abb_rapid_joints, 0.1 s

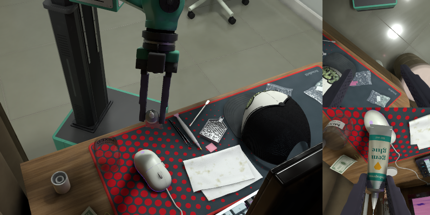R joints 14 133 -21 136 86 -71 115, 361 -465 943, 12 -53 -84, 97 22 -1, 29. L joints 131 5 -103 69 131 -98 62, 468 -16 1059, 0 0 -100, 0 100 0, 80. Torso joints 650. Camera 507 -878 1469, -19 63 -75, 94 33 4
T_ROB_R: MoveAbsJ [14.0,133.1,-20.8,135.7,86.4,-71.5,115.4], vmax, fine, tool0;
T_ROB_R: g_MoveTo 29.3;
T_ROB_L: MoveAbsJ [130.8,5.3,-102.5,68.7,130.6,-98.0,61.7], vmax, fine, tool0;
T_ROB_L: g_MoveTo 80.0;
Set_torso [649.6];

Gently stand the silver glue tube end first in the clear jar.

T_ROB_R: MoveAbsJ [13.8,133.0,-20.3,135.8,86.3,-72.3,115.9], vmax, fine, tool0;
T_ROB_R: g_MoveTo 28.3;
T_ROB_L: MoveAbsJ [130.8,5.3,-102.5,68.6,130.6,-98.1,61.7], vmax, fine, tool0;
